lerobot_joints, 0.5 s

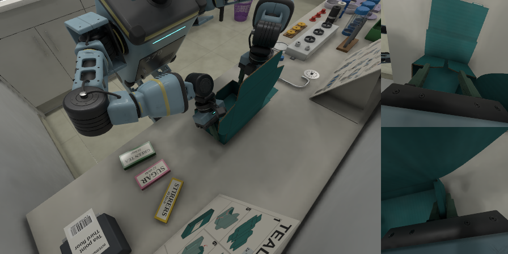R joints 130 34 -101 114 -118 77 -95, 561 -125 26, 46 0 -89, -1 -100 0, 9. L joints 145 28 -108 99 -71 78 -24, 518 106 83, -3 -5 -100, 100 -1 -3, 69. Torso joints 267. Base. Camera 773 -436 595, -45 38 -81, 70 71 -5
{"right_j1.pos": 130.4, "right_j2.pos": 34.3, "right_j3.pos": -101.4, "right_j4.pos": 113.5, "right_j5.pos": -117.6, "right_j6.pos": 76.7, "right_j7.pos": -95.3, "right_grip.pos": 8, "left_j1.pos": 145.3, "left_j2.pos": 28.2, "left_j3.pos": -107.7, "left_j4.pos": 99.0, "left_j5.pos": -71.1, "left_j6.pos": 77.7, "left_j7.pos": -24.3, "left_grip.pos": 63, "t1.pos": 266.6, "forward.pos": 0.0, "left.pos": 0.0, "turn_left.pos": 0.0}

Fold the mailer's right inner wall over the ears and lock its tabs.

{"right_j1.pos": 130.8, "right_j2.pos": 34.4, "right_j3.pos": -101.3, "right_j4.pos": 114.0, "right_j5.pos": -119.0, "right_j6.pos": 77.1, "right_j7.pos": -94.7, "right_grip.pos": 0, "left_j1.pos": 144.1, "left_j2.pos": 27.9, "left_j3.pos": -108.5, "left_j4.pos": 98.5, "left_j5.pos": -71.5, "left_j6.pos": 77.3, "left_j7.pos": -24.5, "left_grip.pos": 65, "t1.pos": 266.7, "forward.pos": 0.0, "left.pos": 0.0, "turn_left.pos": 0.0}
